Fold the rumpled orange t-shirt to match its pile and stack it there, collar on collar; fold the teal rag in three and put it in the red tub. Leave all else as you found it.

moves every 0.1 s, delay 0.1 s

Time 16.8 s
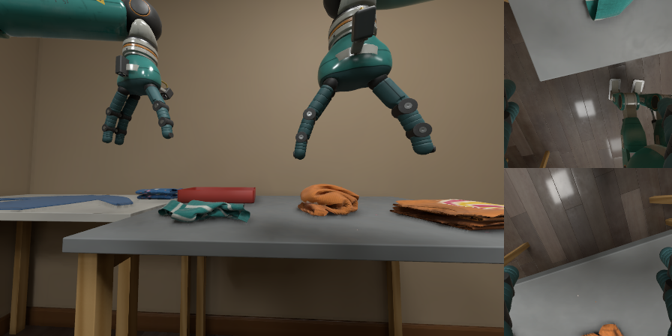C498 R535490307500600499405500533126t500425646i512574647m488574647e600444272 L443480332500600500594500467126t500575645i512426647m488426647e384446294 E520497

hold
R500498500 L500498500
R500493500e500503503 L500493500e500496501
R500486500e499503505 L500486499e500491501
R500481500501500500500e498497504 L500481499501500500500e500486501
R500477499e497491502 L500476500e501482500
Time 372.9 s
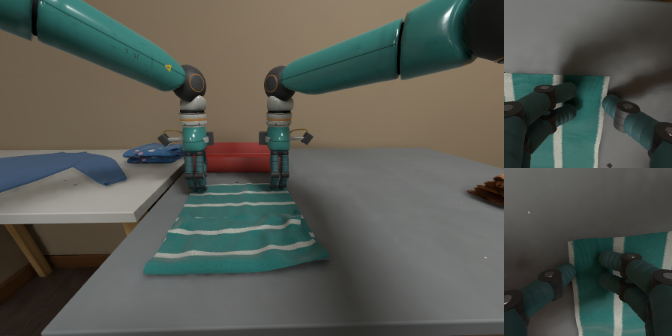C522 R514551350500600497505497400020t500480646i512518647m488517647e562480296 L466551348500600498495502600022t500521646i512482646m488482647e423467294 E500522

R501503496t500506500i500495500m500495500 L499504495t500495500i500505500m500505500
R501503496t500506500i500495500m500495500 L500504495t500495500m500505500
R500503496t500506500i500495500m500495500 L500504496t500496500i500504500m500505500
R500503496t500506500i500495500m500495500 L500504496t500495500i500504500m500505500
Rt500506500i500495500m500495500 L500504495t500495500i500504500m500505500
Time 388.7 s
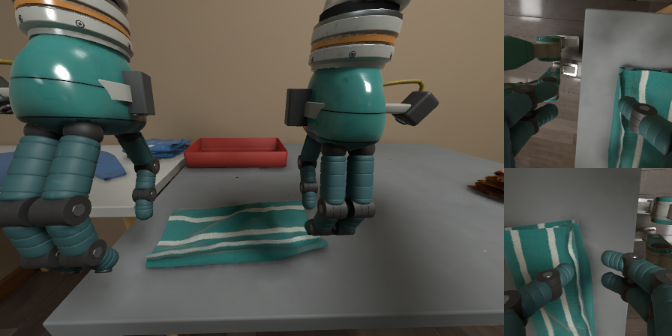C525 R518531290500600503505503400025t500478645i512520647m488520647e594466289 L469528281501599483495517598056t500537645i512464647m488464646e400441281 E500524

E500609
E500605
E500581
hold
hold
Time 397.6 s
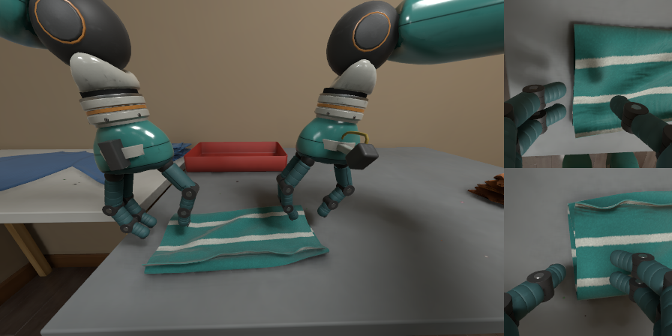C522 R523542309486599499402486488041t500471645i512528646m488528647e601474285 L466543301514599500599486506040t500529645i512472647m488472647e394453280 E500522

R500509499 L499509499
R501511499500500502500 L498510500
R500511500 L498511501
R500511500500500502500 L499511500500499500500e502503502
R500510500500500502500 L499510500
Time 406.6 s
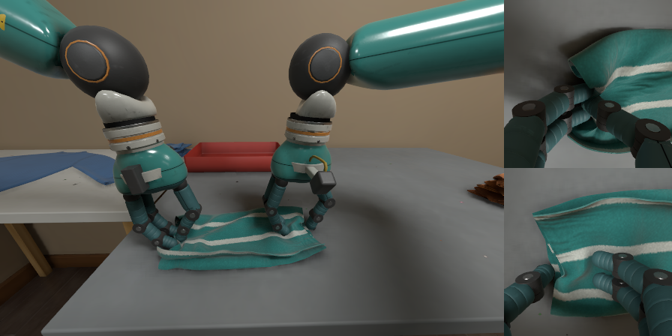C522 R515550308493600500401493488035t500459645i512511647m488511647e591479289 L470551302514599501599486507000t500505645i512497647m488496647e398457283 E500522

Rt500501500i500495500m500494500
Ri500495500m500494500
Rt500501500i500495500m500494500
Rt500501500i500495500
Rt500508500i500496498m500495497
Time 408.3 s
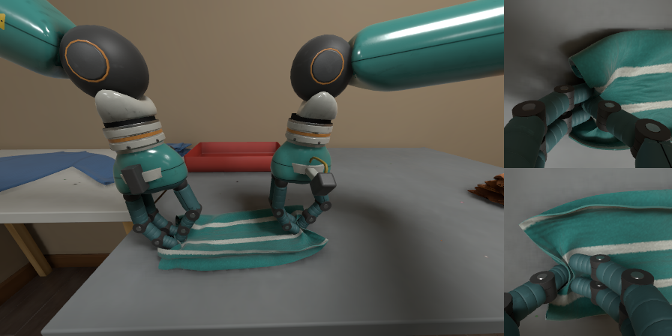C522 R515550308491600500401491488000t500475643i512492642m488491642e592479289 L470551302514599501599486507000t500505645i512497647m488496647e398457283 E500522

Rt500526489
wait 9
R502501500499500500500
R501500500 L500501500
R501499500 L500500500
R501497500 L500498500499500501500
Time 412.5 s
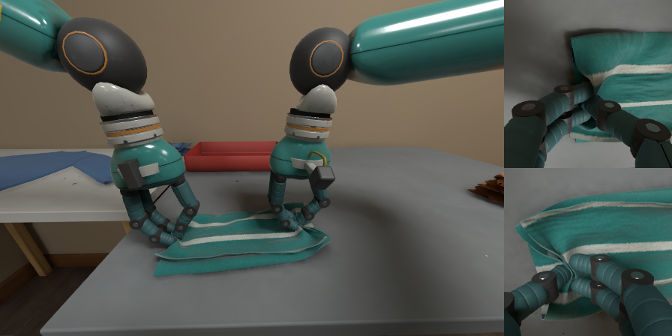C522 R514548308491600500401491489000t500476643i512492643m488491642e591478289 L469549302514599500599486507000t500505644i512497646m488495646e397456283 E500522

Lt500531502i500472501m500471501
Li500476501
Lt500510500i500489500m500490500
Lt500502500m500497500
hold
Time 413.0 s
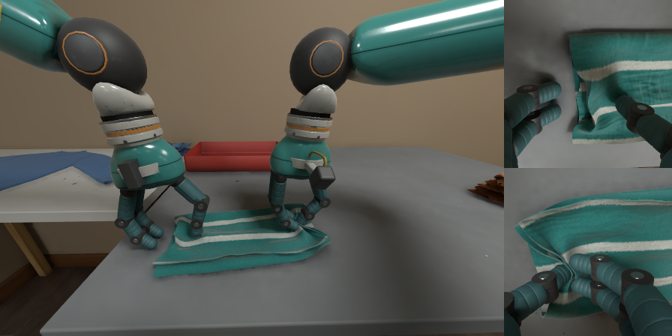C522 R514548308491600500401491489000t500476643i512492643m488491642e591478289 L469549302514599500599486507051t500535646i512467647m488467647e397456283 E500522

L501499500
hold
L500498500
L500498500
L500497500500500501500
L500497499500500502500
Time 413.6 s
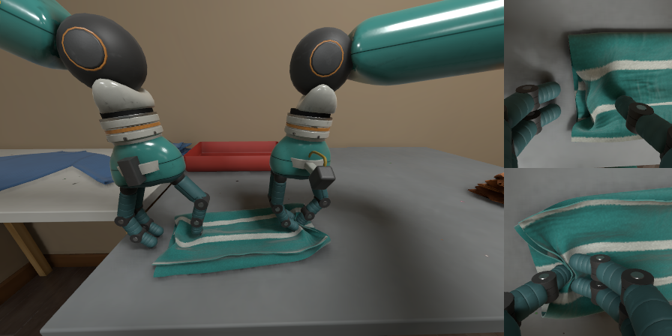C522 R514548308491600500401491489000t500476643i512492643m488491642e591478289 L469548302513599500599487507051t500534646i512467647m488467647e397456283 E500522

L501495500500500503500
L501494500500500503500
L500493500500500504500
L500492500500500504500
L501493500500500503500
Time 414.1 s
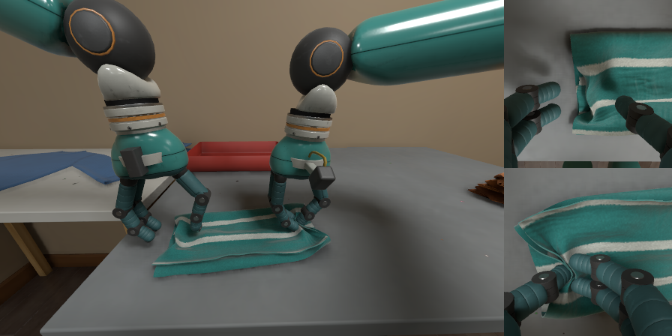C522 R514548308491600500401491489000t500476643i512492643m488491642e591478289 L469545302507600500600493507051t500534646i512467647m488467647e400453284 E500522

L501495500
L500498500500500501500
hold
L500500500
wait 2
L501502500
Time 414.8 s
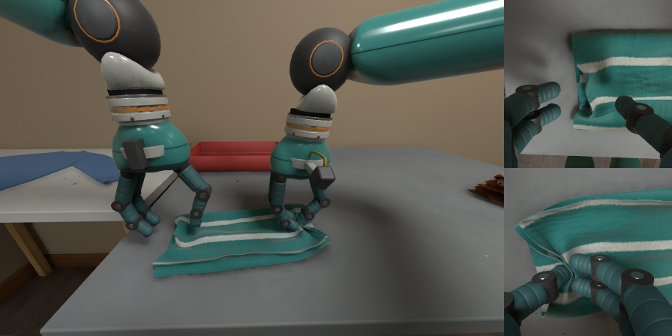C522 R514548308491600500401491488000t500476643i512492643m488491642e591478289 L469543302505600501600495507051t500534646i512467647m488467647e401452284 E500522

L503505499499501501500
L504508498
L504510498500501501500
L502511499
L500511500
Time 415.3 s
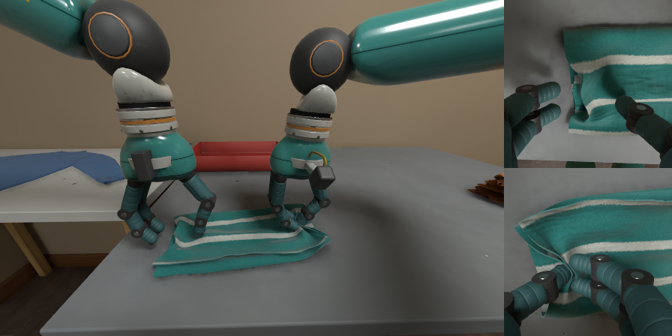C522 R514548308491600500401491489000t500476643i512492643m488491642e591478289 L471547301504600500600497505051t500534646i512467647m488467647e403454286 E500522

L500509500
L500507500
L500504500
hold
Lm500501500
hold
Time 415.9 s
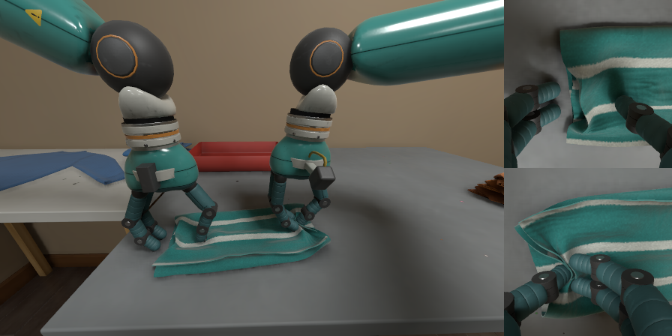C522 R514549308491600500401491489000t500476643i512492643m488491642e591478289 L471550301503600500600497505051t500534646i512467646m488467646e404456287 E500522

hold
L501502500t500495500i500505500m500505500
L502502500
L503502500t500495500
L503502500t500494500i500505500m500505500
L502502500t500494500i500505500m500505500
L502502500t500494500
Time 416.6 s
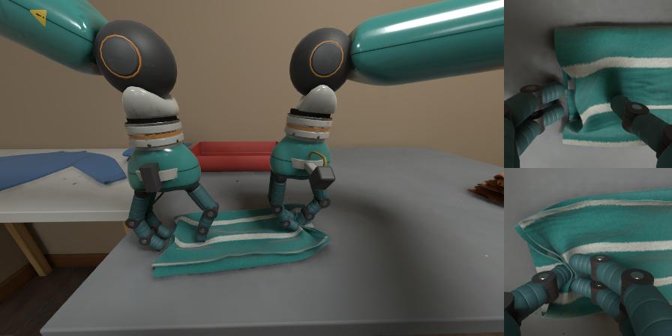C522 R514549308491600500401491489000t500476643i512492643m488491642e591478289 L472550301503600500600497505040t500529646i512472646m488471646e405457287 E500522

L502502500t500494500i500504500m500505500e504498501
L502502500t500494500i500504500m500505500
L502502500t500494500i500504500
Lt500494499i500504500m500505500
L501502500t500494500i500504500m500504500
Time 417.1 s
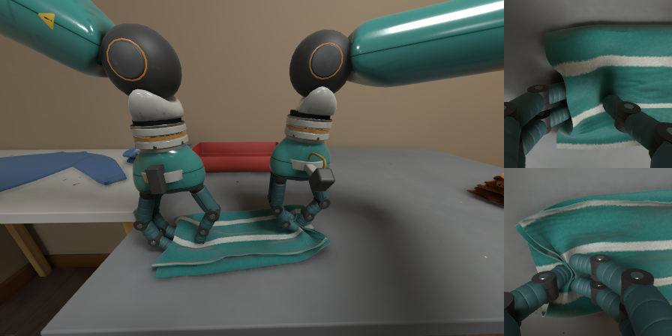C522 R514549308491600500401491488000t500476643i512492643m488491642e591478289 L474551301504600500600496505028t500522646i512477646m488477646e406457288 E500522

L501502500i500504500m500505500
L501502500t500495500i500504500m500505500
L501502500t500495500i500504500m500505500
L501502500t500495500i500504500m500505500
L501502500t500495500i500505500m500505500
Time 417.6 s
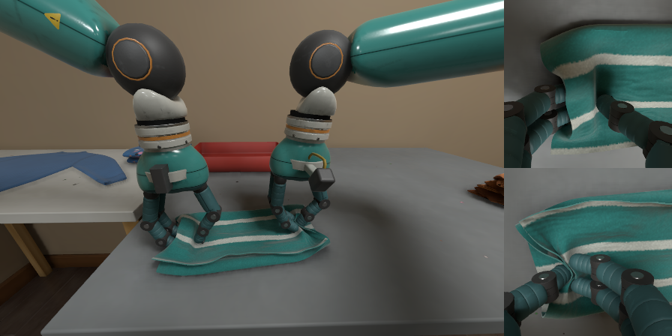C522 R514549308491600500401491488000t500476643i512492643m488491642e591478289 L475551301504600500600496505016t500516646i512482646m488483646e407457288 E500522

L502503499t500495500m500505500
Lt500495500i500505500m500505500
L500503500t500500499i500505500m500506500
Lt500501500i500505500m500506500
Li500506500m500507500
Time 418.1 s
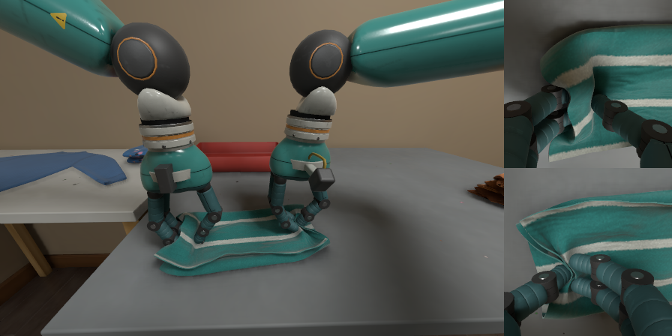C522 R514549308491600500401491489000t500476643i512492643m488491642e591478289 L476551301504600500600496505006t500511646i512488647m488489647e408457289 E500522

Li500506499m500507499
Li500506500m500507499
L500503500i500506500m500508499
Li500506500
Lt500498499i500503498m500504498
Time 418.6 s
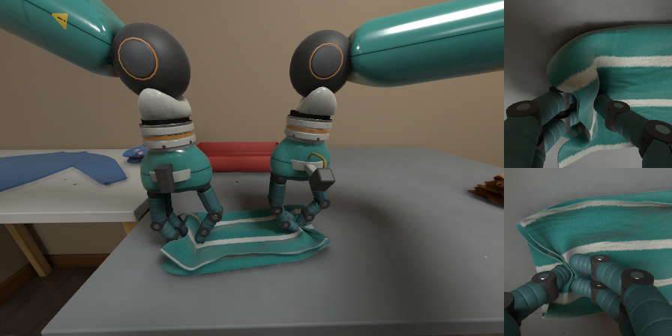C522 R514549308491600500401491489000t500476643i512492643m488491642e591478289 L476551301504600500600496505003t500513646i512493648m488494648e408457289 E500522

Lt500485494i500512494m500513494
Lt500473486i500520489m500521488
Lt500466479i500526484m500528483
hold
hold
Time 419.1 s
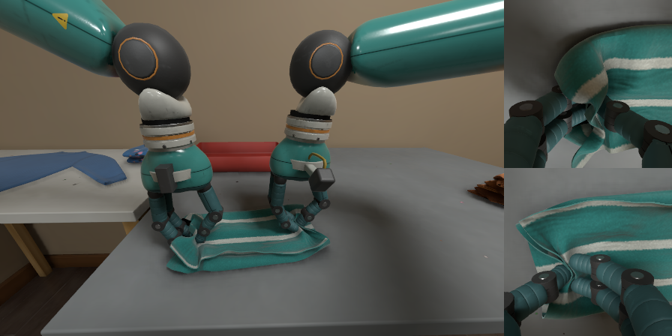C522 R514549308491600500401491489000t500476643i512492643m488491642e591478289 L476551301504600500600496505000t500513645i512495647m488495648e408457289 E500522

Li500526485
L499502499
hold
R500499500 L499500500
R500497500500499500500 L499498500
R500495500 L500494500500500499500
R499492499 L500491500
R499490499 L500489501500500498500
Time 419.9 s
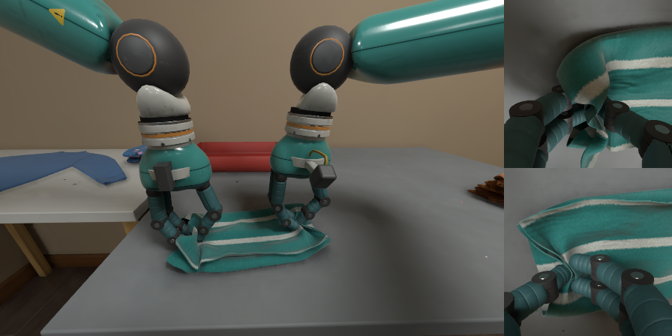C522 R514548308491600500401491488000t500476643i512492643m488491642e592478289 L476549301504600500600496505000t500512645i512495647m488496647e408456288 E500522

R499489499500501501500 L500487501500500497500
R499487498 L500485501500500496500
R498484498499502503500 L500484502500500496500
R498484498499502503500 L500484502500500496500
R499487498500502502500 L500487502500500496500
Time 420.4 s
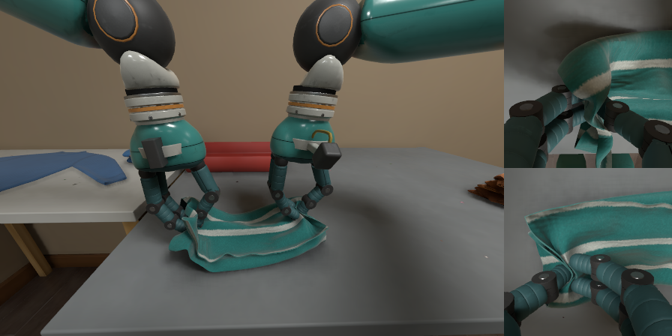C522 R514541307489599499401489490000t500476643i512492643m488491642e593474289 L476542302510599500599490505000t500512645i512496647m488496647e403453286 E500522

R500491498500501502500 L500492501
hold
hold
hold
L500500500
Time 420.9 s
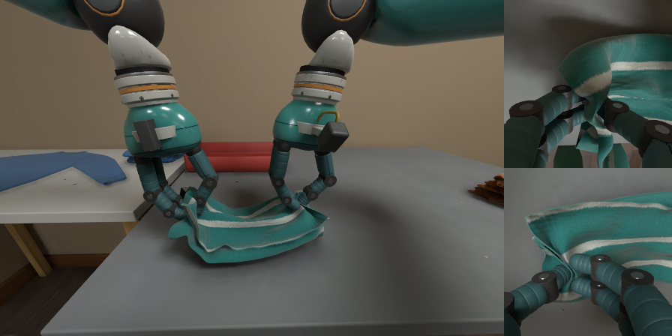C522 R514537306486599499401486491000t500476643i512492643m488491642e595473288 L476538302514599500599486505000t500512645i512496647m488496647e401451284 E500522

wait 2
R500494502 L500493503
R500486505500501500500 L500485506501501500500
R500478509501502500500e498484502 L500478510502501500500e500486497
R500474511501502500500 L500473513502501500500e500484496
R500474513501502500500 L500473516
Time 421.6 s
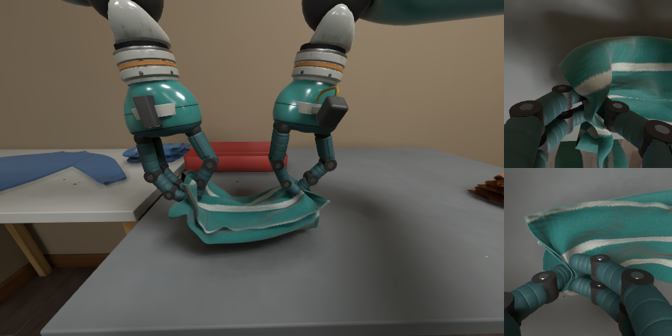C522 R513530309486599501401486493000t500476643i512492643m488491642e594469289 L476531306513599502599486504000t500512645i512496647m488496647e401448283 E500522

R500477515502502500500 L500477517502500500500
R500483516502502499500 L500483519502501500500
R499486517502502500500 L500486521503501500500
R500489519503503500500 L501488522503501500500
R500489521503503500500 L501489523503501500500
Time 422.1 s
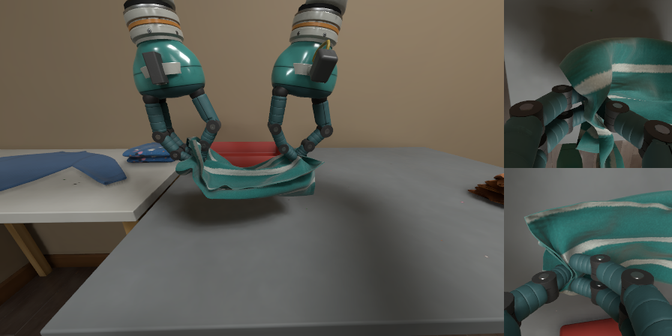C522 R513519319486599505401486497000t500476643i512492643m488491642e592463290 L476520317514599506599486502000t500512645i512496647m488496647e402443283 E500522

R500490522503502500500 L500489525503502500500
R500491523503502500500 L500490526503502500500
R500492525503502500500 L500492528503501500500
R500492527503503500500 L500493530503501500500e510499505
R500493529504503500500 L500494532503501499500e511501506
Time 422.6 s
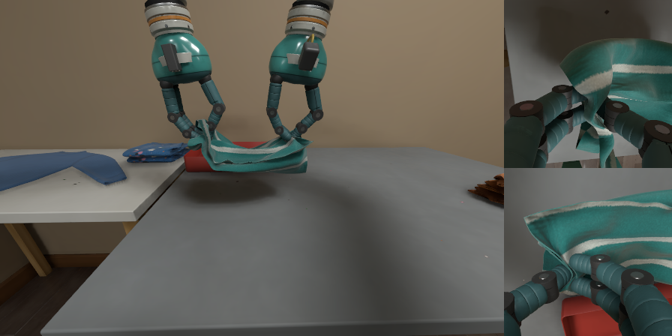C522 R513514333486598511401486501000t500477643i512492643m488491642e588461291 L476514333514598511599486498000t500512645i512496647m488496647e406443285 E500522

R500495530504502500500 L500494533503501499500e511503506
R500496531503502500500 L500495534503501500500
R501497531503503500500 L499497534503501500500
R500499526503502500500 L500499528503501500500
R500499519502501500500 L500499521
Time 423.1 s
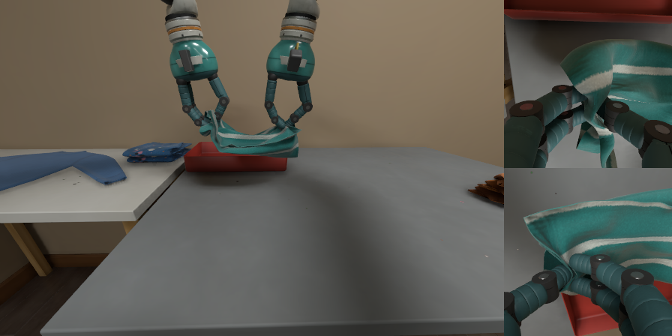C522 R513512349487598517401486504000t500477643i512492643m488491642e581460294 L476512350515598515599486496000t500512645i512496647m488496647e414446289 E500522

R500499510 L500499511
L500500503501500500500
hold
hold
R500501500
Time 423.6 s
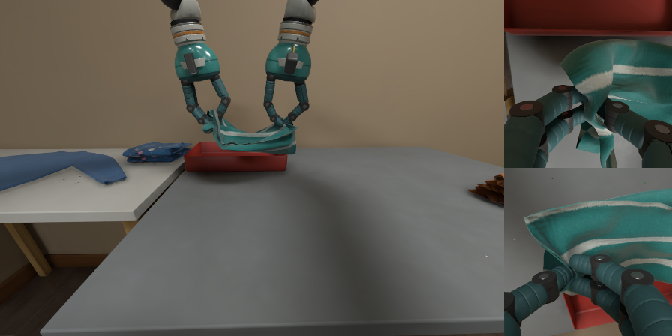C522 R513511352487598518401486505000t500477643i512492643m488491642e579461294 L476512353515597517599486495000t500512645i512496647m488496647e415447290 E500522

hold
hold
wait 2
B503499502
B513496511
B527492524
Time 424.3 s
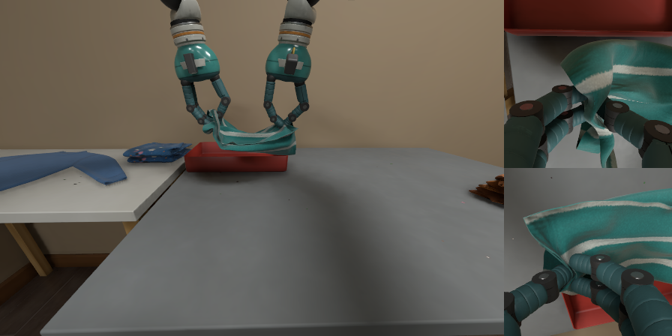C522 R513511352487598518401486505000t500477643i512492643m488491642e579461294 L476512353515597517599486495000t500512645i512496647m488496647e415447290 E500522

B537489532
B537489531
B526492522
hold
hold
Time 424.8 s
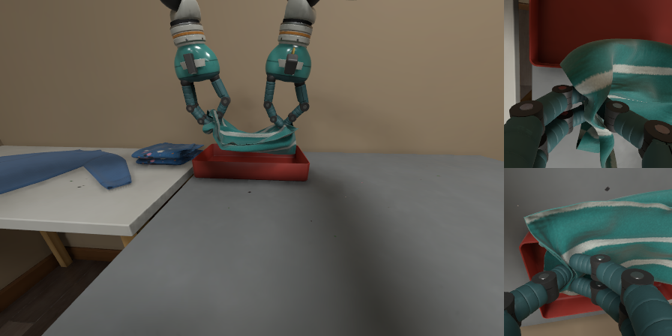C523 R513512351487598517401486505000t500477643i512492643m488491642e579460292 L476513353515598516599486495000t500512645i512496647m488496647e415446288 E500522

hold
hold
hold
hold
hold
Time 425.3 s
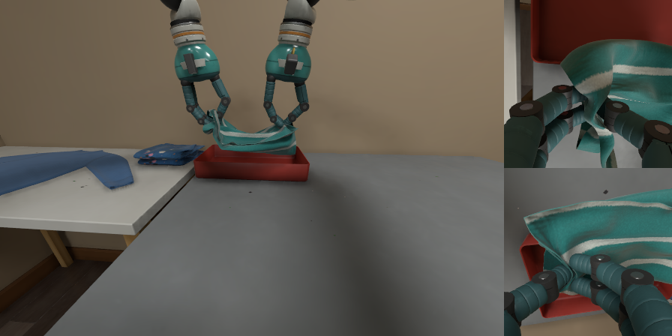C523 R513512351487598517401486505000t500477643i512492643m488491642e579461294 L476512353515598517599486495000t500512645i512496647m488496647e415447289 E500522

hold
hold
R500499501 L500499501
Re502503502 Le497503501
Re503507505 L500498499e496506503
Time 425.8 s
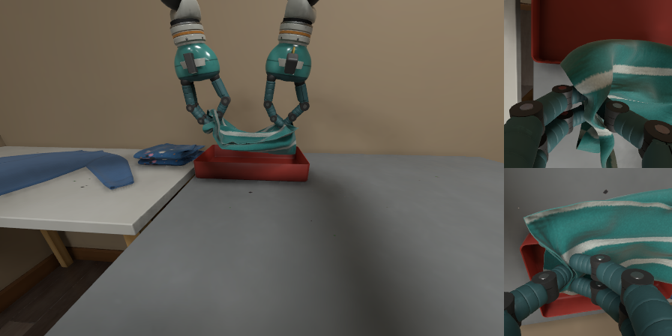C522 R513511352487598518401486505000t500477643i512492643m488491642e579460294 L476511353515597517599486495000t500512645i512496647m488496647e415447290 E500522

R500500499e504510506 Le495509503
Re503508505 Le495508503
Re502511505 Le496510503
Re502513506 Le497512503
Re501513506 Le497513503
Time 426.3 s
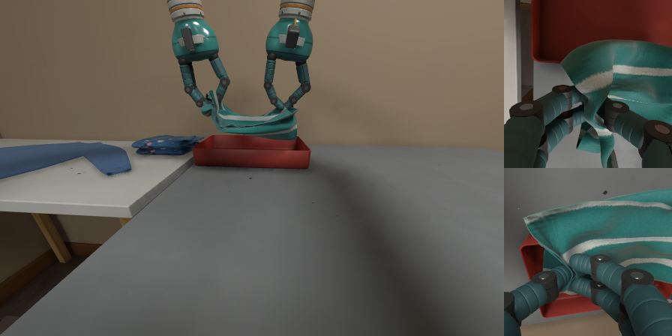C522 R513501353487598518401486504000t500477643i512492643m488491642e580455298 L476501354515597517599486495000t500512645i512496647m488497647e413441293 E500522

Re500514505 L500500500e497516502
R500498500e500512504 Le498514502
Re499511504 Le499513502
R500500500e499511503 L500500500e500512501
R500501500e498510503 L500501500e500511501
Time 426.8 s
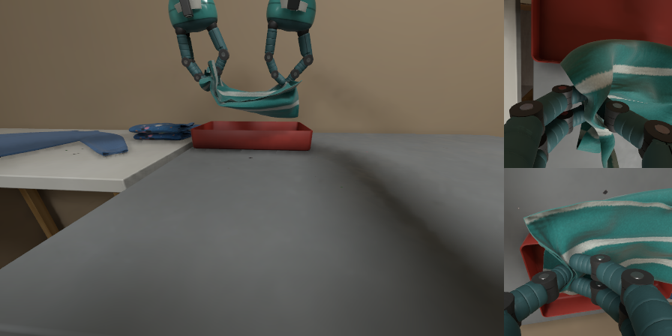C522 R513487355487598518401486504000t500477643i512492643m488491642e580450303 L476487356515597517599486495000t500512645i512496647m488497647e412436296 E500522

R500501500e498508502 Le500509501
Re499505501 L500500500e500506501
R500502500e499505501 Le500505501
hold
hold
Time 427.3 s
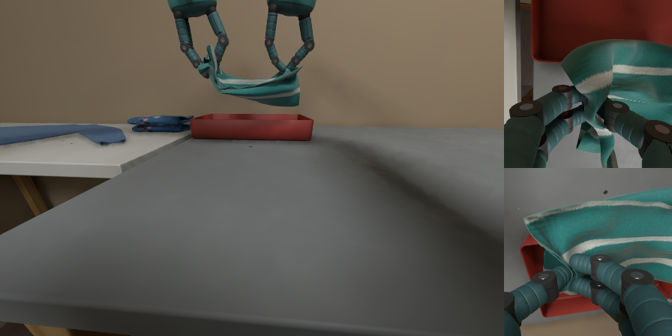C522 R513483355487598518401486505000t500477643i512492643m488491642e580448304 L476483357515597517599486495000t500512645i512496647m488497647e412435297 E500522

hold
hold
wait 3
R501500507 L501500507
R502501515 L502501516
R503502523 L503502524
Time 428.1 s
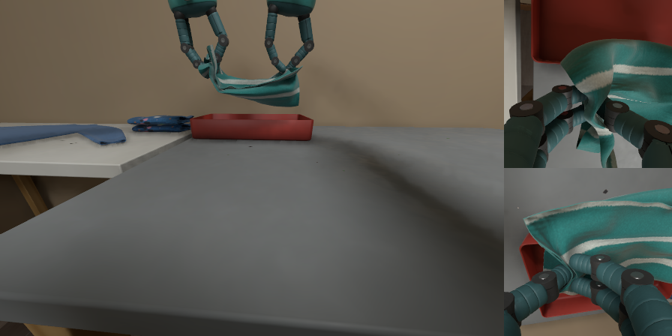C522 R513483357487598518401486504000t500477643i512492643m488491642e578449305 L476483359515597517599486496000t500512645i512496647m488497647e414436298 E500522

R504502528500500499500 L503502528500500501500
R503502529 L504503529
R503503527500501499500 L503504527500501501500
R504505524 L503506524
R503507521500500499500 L503507522500500501500
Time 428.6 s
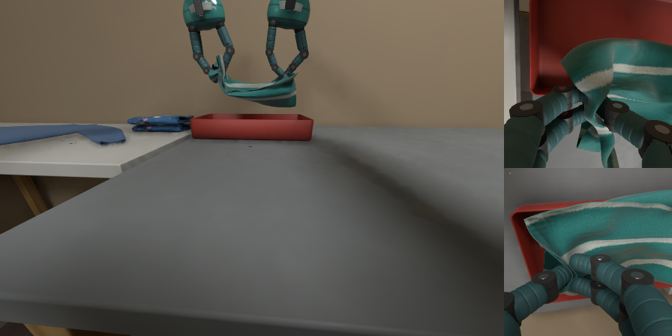C522 R515484372488598517401487505000t500477643i512492643m488491642e567449307 L478485373513598516599487495000t500512645i512496647m488497647e429440304 E500522

R503511520 L503511521
R503515519500500498500 L503516520500500501500
R503519516 L502519516500500501500
R502519511500500499500 L502520511500500501500
R502518506499500499500 L501518507500500501500
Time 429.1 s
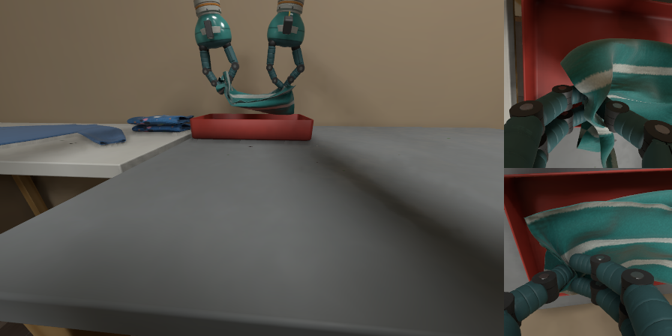C522 R516491381490598516401489505000t500477643i512492643m488491642e558450308 L479492382512598515599489495000t500512645i512496647m488497647e442445306 E500522

R500517503 L500517503
R500517502 L500516502499500501500
R500516501499500499500 L500516501
R500515500 L501516501499500501500
R499516500499500500500 L499516501
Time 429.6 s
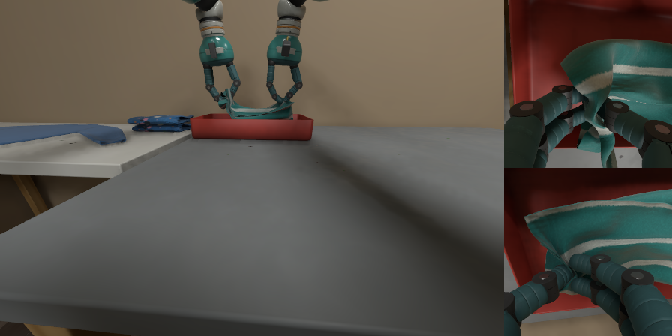C522 R517500383491599515401490505000t500477643i512492643m488491642e556455308 L479501384510599514599490494000t500512645i512496647m488496647e446450307 E500522

R500516501499500500500 L501516500499500501500
R500516500499500499500 L500515500
R500512500499500499500 L500512500499500500500
R500509500 L499509501
hold
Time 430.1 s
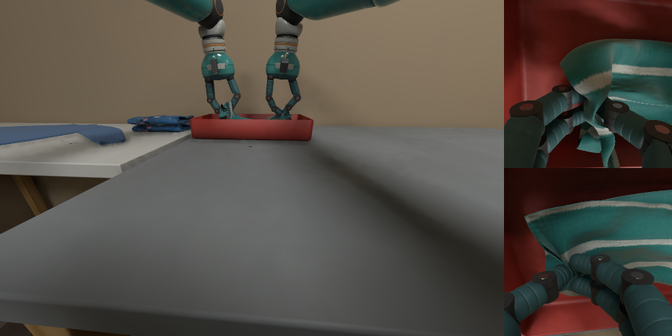C522 R517508383492599513401491505000t500477643i512492643m488491642e554459309 L479509385509599512599491495000t500512645i512496647m488496647e447455307 E500522

L500501500
R500500500
L500500500
hold
hold
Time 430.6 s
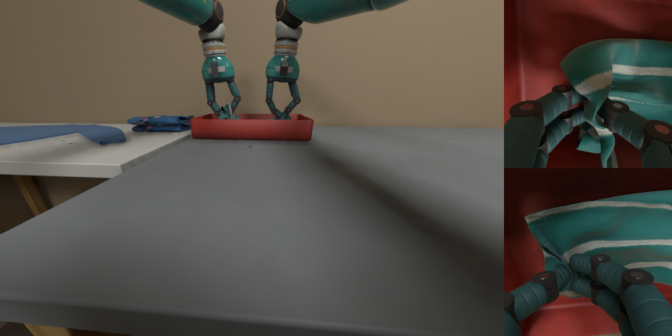C522 R517510383492599513401491505000t500477643i512492643m488491642e555460309 L479511385509599512599491495000t500512645i512496647m488496647e448455308 E500522

hold
R499499500
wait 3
R500503500 L500502500
R501505500 L499504500
R501508500 L498507500
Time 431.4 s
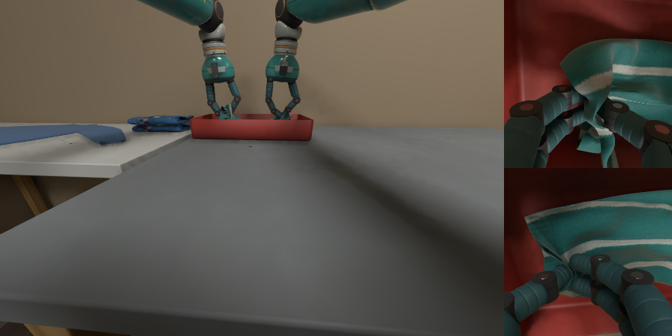C522 R517510383492599513401491505000t500477643i512492643m488491642e554460309 L479511385510599512599491495000t500512645i512496647m488496647e448456308 E500522

R501510500500499500500 L498509500
R501511500 L498511500
R502510500 L499510500
R501509500 L499508501
R501506500 L499505500500500501500
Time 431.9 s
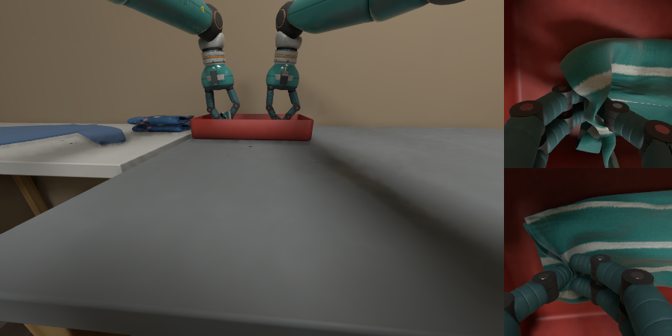C522 R517515383492599512400491504000t500477643i512492643m488491642e556463309 L478516385510599512599491495000t500512645i512496647m488496647e446458308 E500522

R500503500 L500503500
hold
hold
hold
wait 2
L499500499
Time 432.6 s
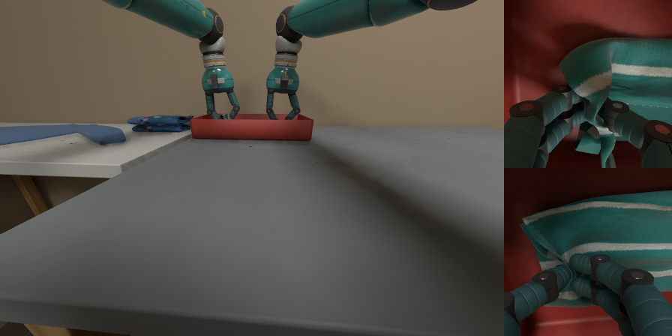C522 R517516383492599513400491504000t500477643i512492643m488491642e556464309 L478517385509599512600492495000t500512645i512496647m488496647e447459308 E500522

hold
L499500500
hold
hold
Lt500468480m500526484
